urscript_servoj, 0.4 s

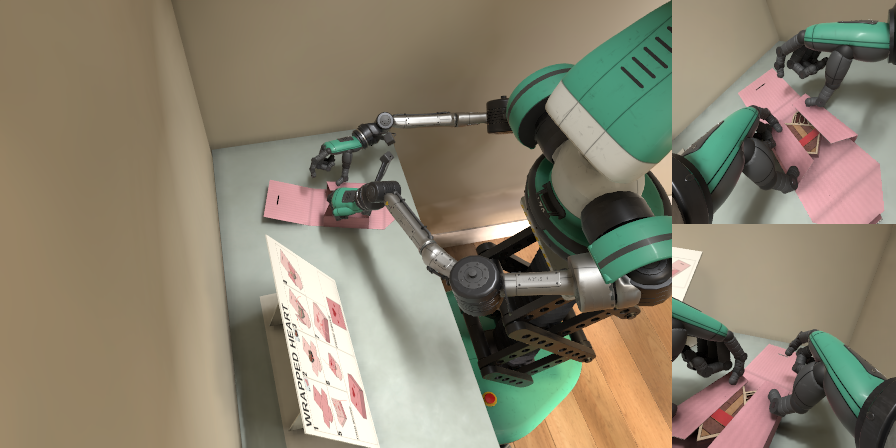R joints -7 38 12 97 97 -31 -30, 522 -349 68, 47 52 -71, 86 -9 50, 40, tips 17 9 117, 15 85 118, 6 44 74, -10 40 66, -21 39 59. L joints 75 -9 -94 64 51 -50 62, 471 -256 42, -16 -20 -97, -89 46 5, 41, tips 15 -9 117, 15 -85 118, 6 -44 75, -10 -40 66, -21 -39 59. Torso joints 271. Base. Camera 667 625 1263, -10 -56 -82, -99 17 0
servoj([-0.1169, 0.6655, 0.2114, 1.6939, 1.6925, -0.5480, -0.5287]) # right
rq_move(149) # right
set_thumb([0.017, 0.009, 0.117]) # right
set_index([0.015, 0.085, 0.118]) # right
set_middle([0.006, 0.044, 0.074]) # right
set_ring([-0.010, 0.040, 0.066]) # right
set_little([-0.021, 0.039, 0.059]) # right
servoj([1.3151, -0.1547, -1.6327, 1.1132, 0.8846, -0.8692, 1.0818]) # left
rq_move(147) # left
set_thumb([0.015, -0.009, 0.117]) # left
set_index([0.015, -0.085, 0.118]) # left
set_middle([0.006, -0.044, 0.075]) # left
set_ring([-0.010, -0.040, 0.066]) # left
set_little([-0.021, -0.039, 0.059]) # left
set_torso([0.271])
set_base([0.000, 0.000, 0.0000])

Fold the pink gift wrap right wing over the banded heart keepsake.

servoj([-0.1138, 0.6609, 0.2080, 1.6871, 1.6925, -0.5474, -0.5365]) # right
rq_move(145) # right
set_thumb([0.016, 0.008, 0.117]) # right
set_index([0.016, 0.085, 0.118]) # right
set_little([-0.022, 0.039, 0.058]) # right
servoj([1.3089, -0.1613, -1.6347, 1.0984, 0.8966, -0.8701, 1.0707]) # left
rq_move(148) # left
set_index([0.015, -0.084, 0.119]) # left
set_middle([0.006, -0.044, 0.074]) # left
set_ring([-0.011, -0.040, 0.066]) # left
set_little([-0.021, -0.039, 0.060]) # left
set_base([0.000, 0.000, -0.0002])
